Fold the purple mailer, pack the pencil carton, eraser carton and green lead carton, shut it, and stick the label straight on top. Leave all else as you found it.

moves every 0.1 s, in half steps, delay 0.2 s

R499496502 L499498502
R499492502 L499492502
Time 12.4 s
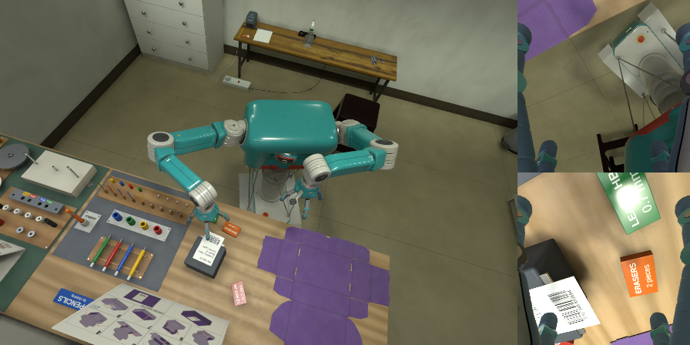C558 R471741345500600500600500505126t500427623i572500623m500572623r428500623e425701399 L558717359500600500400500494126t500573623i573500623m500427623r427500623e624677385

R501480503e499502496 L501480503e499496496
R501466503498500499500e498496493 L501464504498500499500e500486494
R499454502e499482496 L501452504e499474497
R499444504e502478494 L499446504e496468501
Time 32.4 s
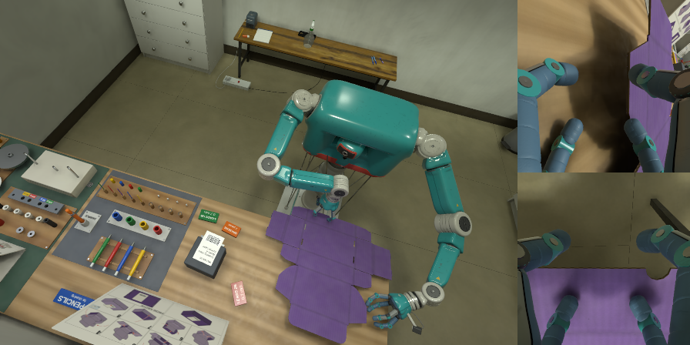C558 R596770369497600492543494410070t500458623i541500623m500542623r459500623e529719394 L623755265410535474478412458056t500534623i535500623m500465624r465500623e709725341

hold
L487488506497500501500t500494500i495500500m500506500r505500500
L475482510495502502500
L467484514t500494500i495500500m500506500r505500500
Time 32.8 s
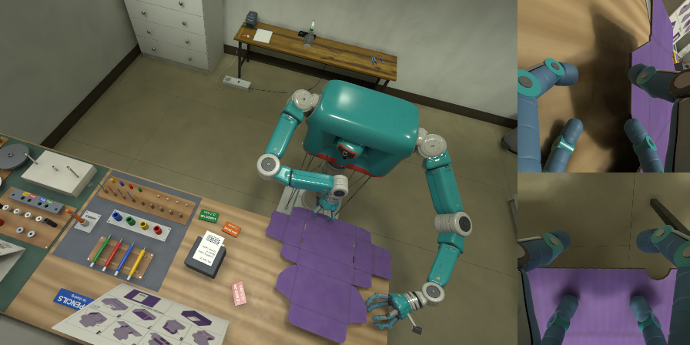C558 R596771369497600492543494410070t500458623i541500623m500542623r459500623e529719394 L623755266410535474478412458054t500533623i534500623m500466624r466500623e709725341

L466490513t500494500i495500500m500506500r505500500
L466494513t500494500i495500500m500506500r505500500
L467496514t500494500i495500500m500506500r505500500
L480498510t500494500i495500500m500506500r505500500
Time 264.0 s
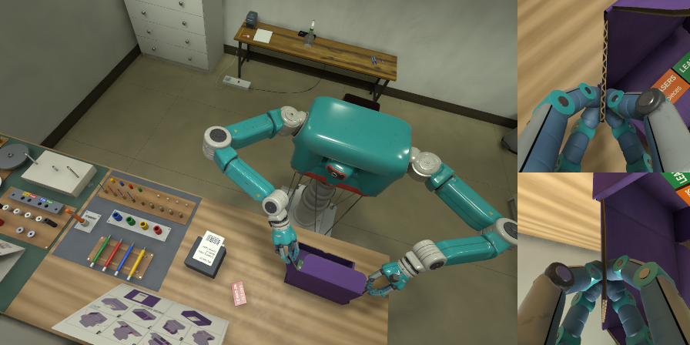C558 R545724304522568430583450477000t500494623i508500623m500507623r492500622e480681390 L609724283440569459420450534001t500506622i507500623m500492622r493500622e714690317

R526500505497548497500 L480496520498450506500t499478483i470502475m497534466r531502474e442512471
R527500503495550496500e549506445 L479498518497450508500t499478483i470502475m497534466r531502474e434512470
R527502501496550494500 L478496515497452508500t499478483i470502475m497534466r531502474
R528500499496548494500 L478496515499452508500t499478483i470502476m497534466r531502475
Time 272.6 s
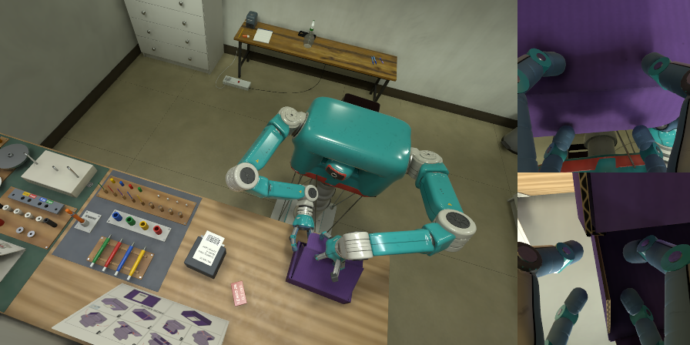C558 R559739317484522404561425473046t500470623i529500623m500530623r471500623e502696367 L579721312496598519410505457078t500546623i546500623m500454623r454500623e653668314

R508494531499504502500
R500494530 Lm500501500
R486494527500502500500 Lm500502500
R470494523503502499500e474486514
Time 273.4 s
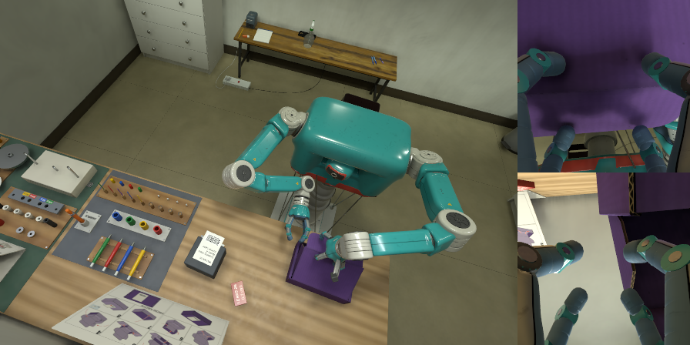C558 R552738326482529406560428466046t500470623i529500623m500530623r471500623e496693371 L579721312496598519410505457078t500546623i546500623m500454623r454500623e653668314

R471490475556500499500e474424537
R471490473556500499500e485428531 Lm500501500
R473490474556502497500e492444523
R475492474555500490500e495456520
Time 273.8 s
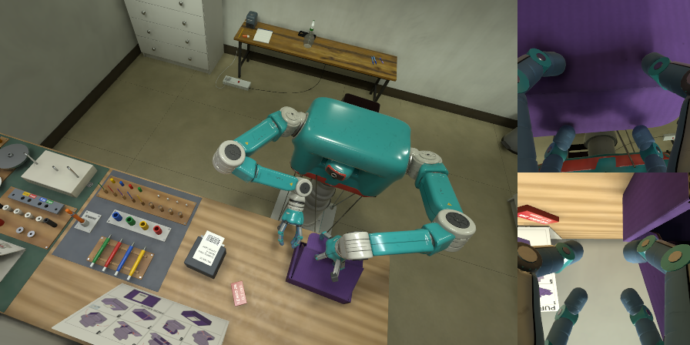C558 R545737321482563425559446440046t500470623i529500623m500530623r471500623e490678379 L579721312497598519410505457077t500546623i546500623m500455623r454500623e653668314

R481498476552498480500e492478516
R485500476545496469500e486500516 L501498503
R495506479536494460500e479518516 Lm500499500
R500510481527496452500
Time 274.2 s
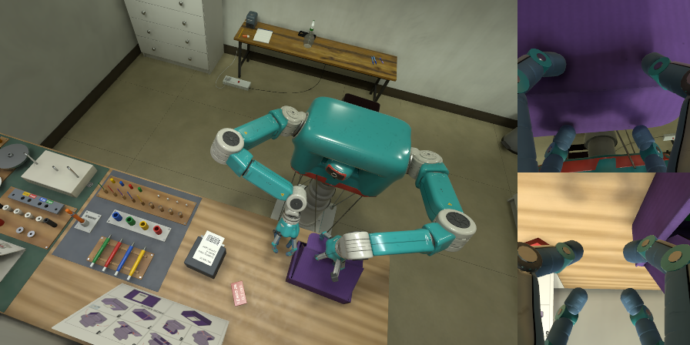C558 R541737316494588453554463424046t500470623i529500623m500530623r471500623e488672383 L579721312496598519410505457077t500546623i546500623m500455623r454500623e653668314

R506510483523496449500
R507512486517496447500
R507512487515498446500
R508514488514498448500
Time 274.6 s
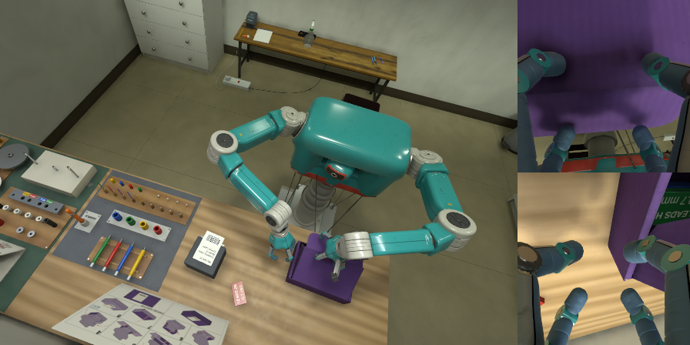C558 R542740312530590468541458419046t500470623i529500623m500530623r471500623e483681386 L579721312496598519410505457078t500546623i546500623m500455623r454500623e653668314

R511514487513498445500
R508510490509498457500 Li500500501
hold
hold
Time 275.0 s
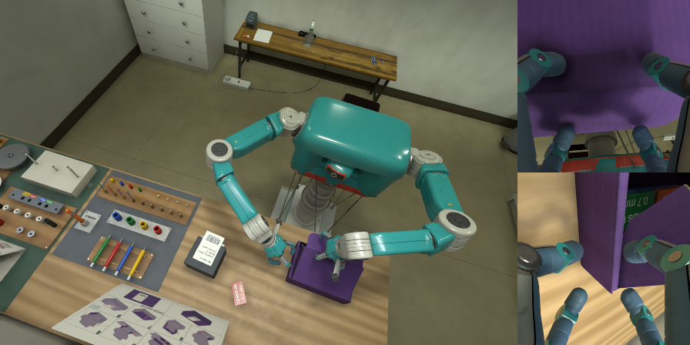C558 R544743309561576476526453416046t500470623i529500623m500530623r471500623e481696387 L579721312496598519410505457078t500546623i546500623m500454623r454500623e653668314

R503496503500500500500
Li499500500
hold
hold
Li499500499
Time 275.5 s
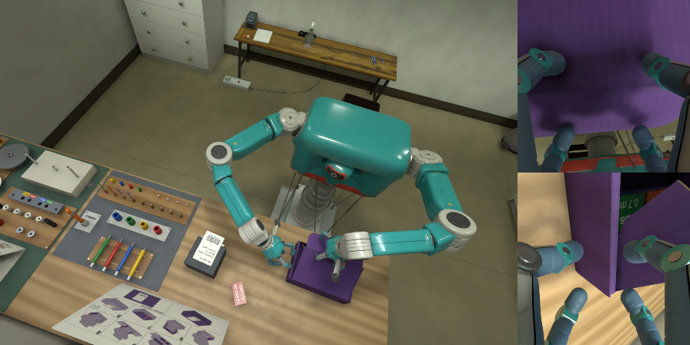C558 R544743309563574477525453415046t500470623i529500623m500530623r471500623e481697387 L579721312496598519410505457078t500546623i546500623m500454623r454500623e653668314

hold
R502498501 Li498500499
hold
Li499500500
hold
R504498501
R511508498
R520518492
R518524491
R513520494 Lm500501501
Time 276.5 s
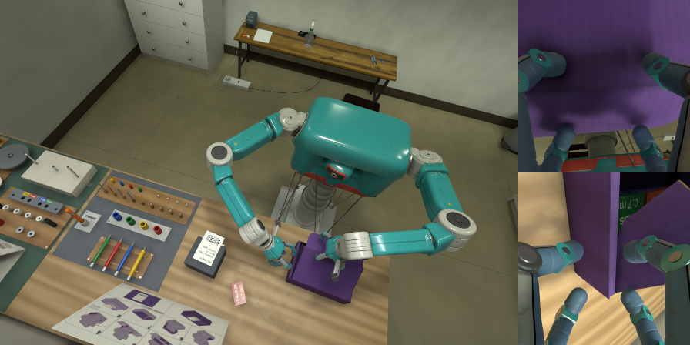C558 R546744308563574477525453415046t500470623i529500623m500530623r471500623e482698385 L579721312496598519410505457078t500546623i546500623m500454623r454500623e653668314

R508518496
R504516499e503504497 Li499500501
R502516501 Li500500501
R501514503
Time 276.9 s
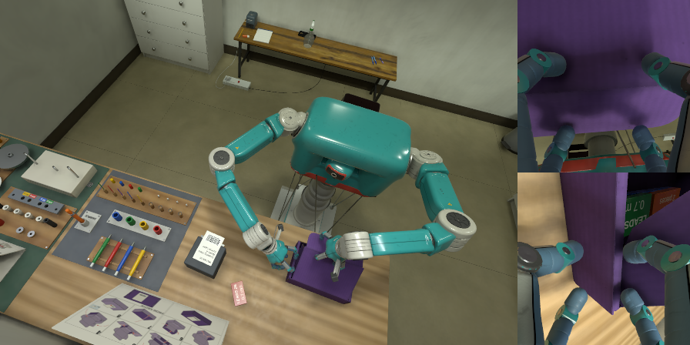C558 R548749307563574477525453415046t500470623i529500623m500530623r471500623e484700384 L579721312497598519410505457078t500546623i545500623m500454624r454500623e653668314

R501514503
R501514503i500500501m500500501 Lm500500499
hold
Li499500500
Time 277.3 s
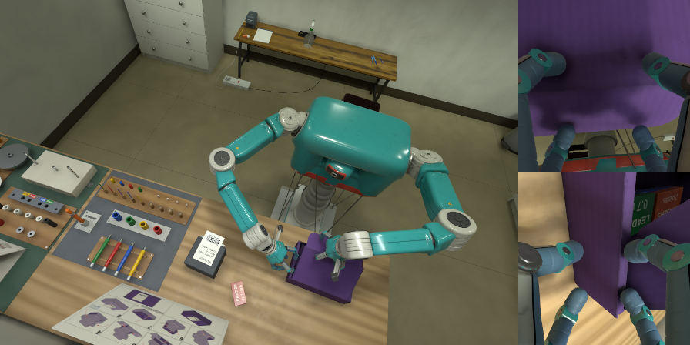C558 R548750307564573476524452416047t500470623i530500622m500530623r471500623e484701384 L579721312496598519410505457078t500546623i546500624m500455624r454500623e653668314

hold
Li499500499
R503516503
R503518503m500499501
hold
Ri499500502
Lm500499500
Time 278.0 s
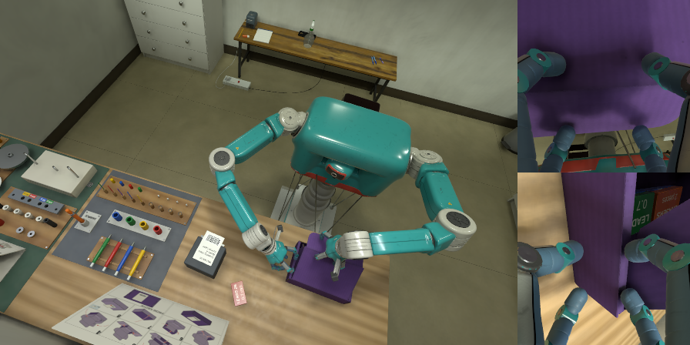C558 R548750307564573475524451416046t500470623i530500623m500530623r471500623e484701384 L579721312496598519410505457078t500546623i546500623m500455623r454500623e653668314

Lm500499501
R503518503 L500502500493500502500
L501506503478500501500i499500501
L502510505466500501500
Ri499500501 L502512505463500502500
L503514503465500502500i501500500m500499500
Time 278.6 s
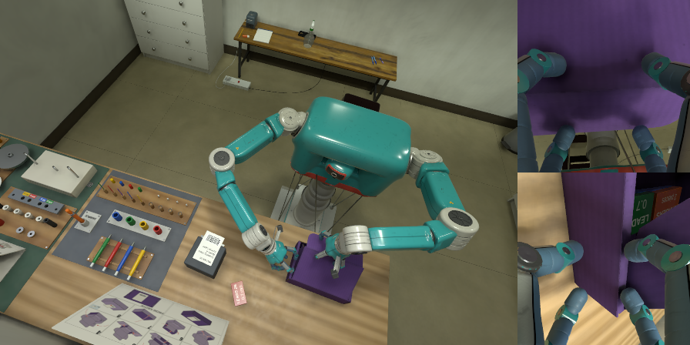C558 R548750307564573476524451416046t500470623i530500623m500530623r471500623e484701384 L579722312496600505410499457078t500546623i545500623m500454624r454500623e654665314

L502518505464500504500
L502522507464500506500
L502528507467500509500
L501530503473500510500
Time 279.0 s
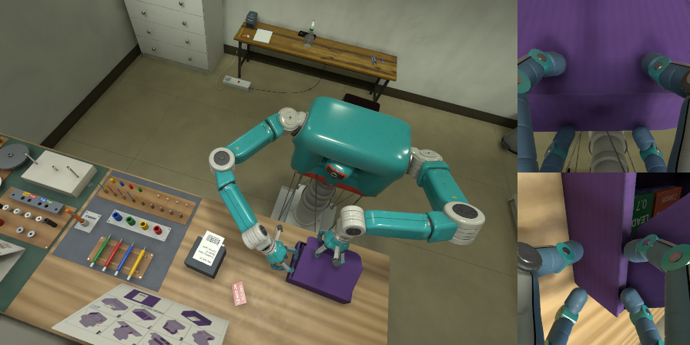C558 R548750307564573476524451416047t500470623i530500623m500530623r471500623e484701384 L580726313493597479410485459078t500546623i546500623m500454623r454500623e655660316

Rm500499500 L501532498482500509500
L498532495490500505500
L497530490m500501500e492510497
L496528486
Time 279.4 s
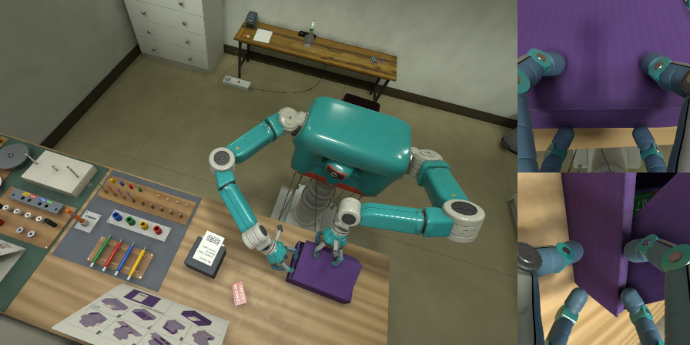C558 R548750307564573476524451416047t500470623i530500623m500530623r471500623e484701384 L580733313488593465411474462080t500546623i546500623m500453623r454500623e654660317

Ri498500501 L495526479i499500500
L495520479t500499500m500502500
Lm500503500
hold
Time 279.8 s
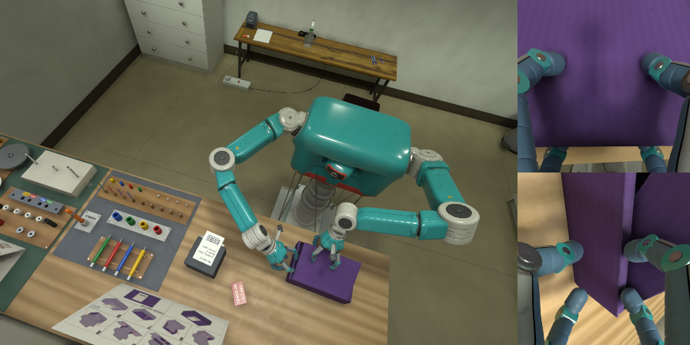C558 R548750307564573476524451416047t500470623i530500623m500530623r471500623e484701384 L579738310487593465411474463080t500546623i546500623m500453623r453500623e652662316

hold
Ri498500500 L501510503m500503500r502500501
L504520508
L504522512503498499500m500504500r502500500
L507520515507498498500i498500500
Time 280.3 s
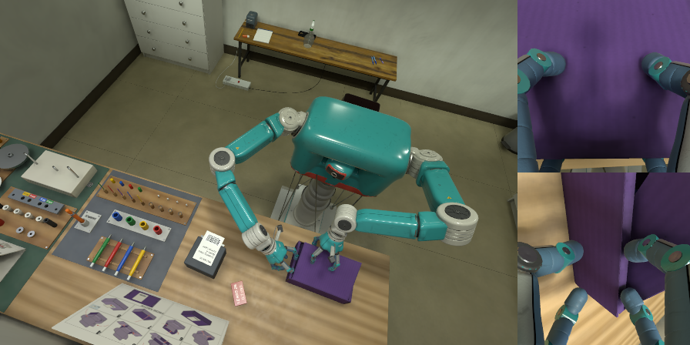C558 R548750307564573476524451416047t500470623i530500623m500530623r471500623e484701384 L579739310487592464411473463080t500546623i547500623m500453623r453500623e652663316

L508516520517500495500m500503500
L510512520522500491500t500494499i491500499m500507499r507500499
Rm500498500 L506506513517500493500t500492499i487500499m500510499r509500499
Ri498500501 Lr508500499
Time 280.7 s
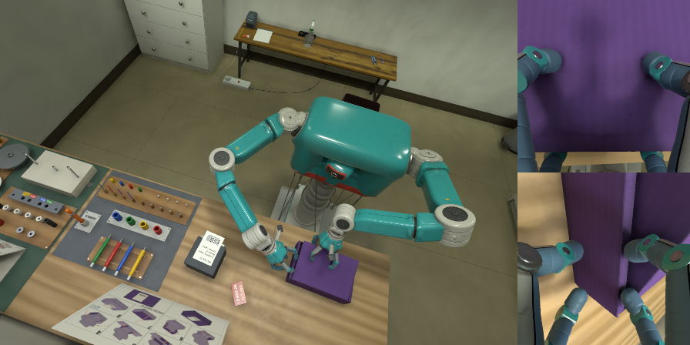C558 R548750307564573476524451416047t500470623i530500623m500530623r471500623e484701384 L580742314489595470411478461080t500547623i550500623m500454623r454500623e652665315

Lt500491499i486500499m500509499r508500499
Lt500491499i486500499m500509499r508500499
R501514503t500497500i501500501m500501500r496500500 L501502503505500498500t500493499i488500499m500507499r506500499
R496492505m500502500 L501510503514500496500t500498500i493500500m500502500r501500500
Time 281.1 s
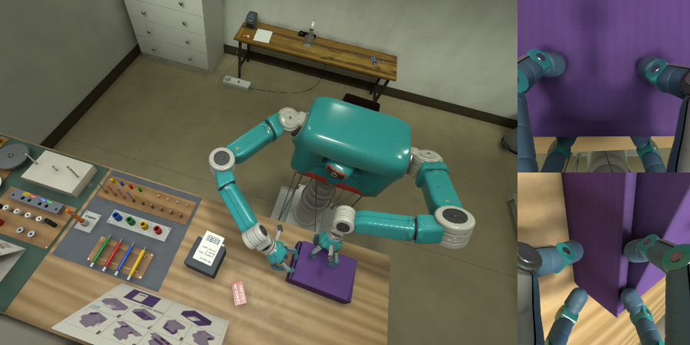C558 R548750307564573476524451416047t500470623i530500623m500530623r471500623e484701384 L581743315491596474410481460066t500541622i544500623m500461623r461500622e652665315

R489466507500494506500t500498500i502500501 L503520503522500493500t500506501i501500501m500495501r494500501
R482448509489482513500i502500500m500502500 L501520503522498493500t500510501i506500501m500490501r489500501
R477450511479468522500 L501518503517500493500i508500500m500490500r490500500
R476462513475460527500 L501516503514500496500t500505500i509500500
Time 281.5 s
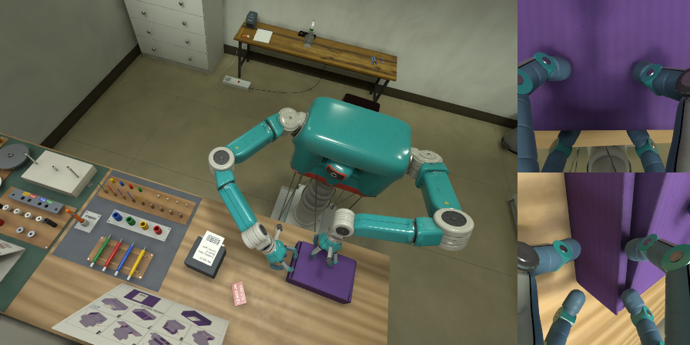C558 R547746307563575477528451417051t500467623i531500624m500532623r468500623e483698385 L581745316494598483410488459067t500541623i541500623m500460623r460500623e652669313

R476470513473458529500e496468505 L502516501514500496500i508500500m500497500
R479474512473458529500 L502510501m500499500r499500500
R478476513473458529500 Li505500501
R479478512475458529500 L502494501i505500501
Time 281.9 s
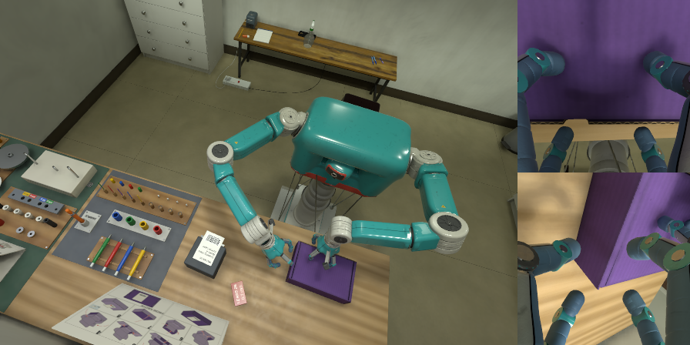C558 R541739310553582480559447440052t500467623i532500624m500533623r467500623e482691386 L581748316498600492410494457082t500548623i547500622m500452623r452500623e651672313

R479478512475458529500 L503482499
R479476512474458527500 L501468498i502500500
R478474515474458527500 L499456502i498500500
R478476515473458529500 L499444502i497500500
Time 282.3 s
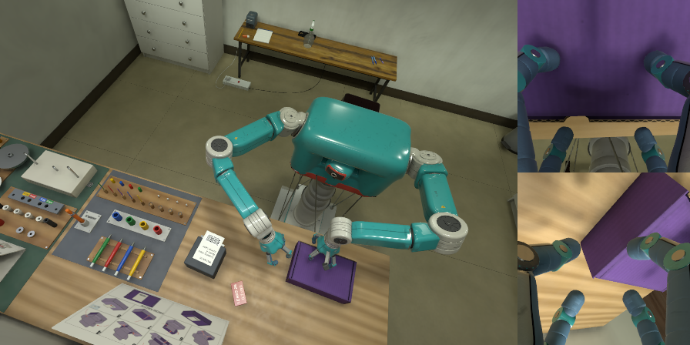C558 R536734312541589478585454472052t500467623i533500624m500533623r467500623e480687388 L581746316498600493410495457082t500548623i552500623m500452623r452500623e652671313

R481478512475460527500e491476518 L501440503i497500500
R488486509486474516500 L502460501
L501484503
R499498502
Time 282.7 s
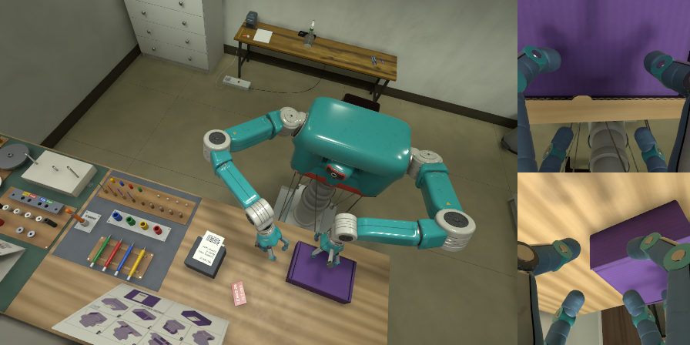C558 R532730315530591472595471506052t500467623i533500624m500533623r467500623e479683392 L581735316498600493410495457082t500548623i549500623m500452623r452500623e653666314

hold
L499496502
R501488503498500499500e498510499 L499488502e500494500
R502474501e499512497 L501474503e503488499
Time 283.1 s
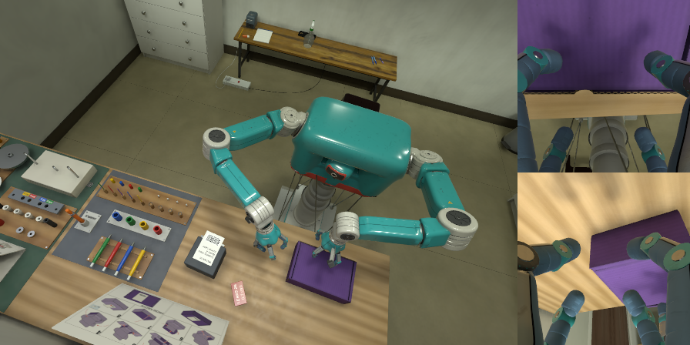C558 R531730315530591473595471508052t500467623i533500624m500533623r467500623e479683392 L581735316498600493410495457082t500548623i549500623m500452623r452500623e653666314

R501460503e501504496 L501460503e503480499
R501448503e504494495 L502450501e504474499
R499448502e506488496 L501450503e502472501
R501460503e505486498 L501458503e502474501
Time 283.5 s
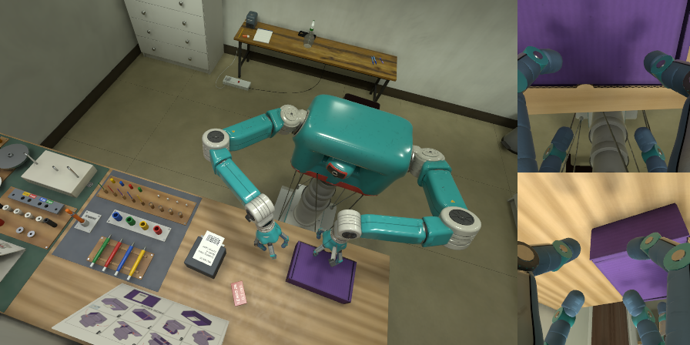C558 R531723315530591472595471508052t500467623i533500624m500533623r467500623e479683391 L581729316498600493410495457082t500548623i549500623m500452623r452500623e654662314

R502466501e503484499 L500464500e500476500
R502466501e504482499 L500466500e500476500
R499462502e504480499 L501464503e500474500
R499462502e504480499 L501462503e500472500
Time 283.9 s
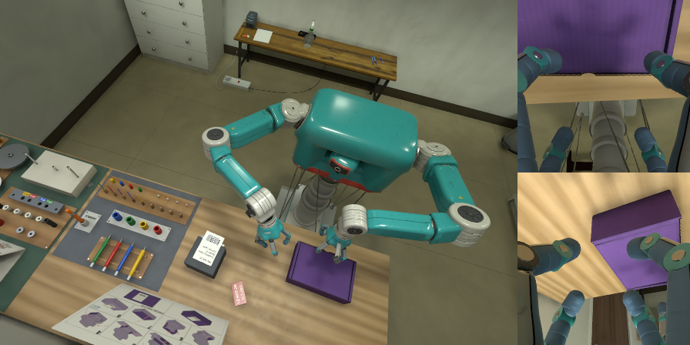C558 R531715315530591472595471508052t500467623i533500624m500533623r467500623e480680391 L581720316498600493410495457082t500548623i549500623m500452623r452500623e654656314

R501458503e505480498 L501458503e500470500
R502460501e505482498 L501460503e500472500
R500464500e505484498 L500464500e501476498
R499472502e505488498 L500472500e499478497
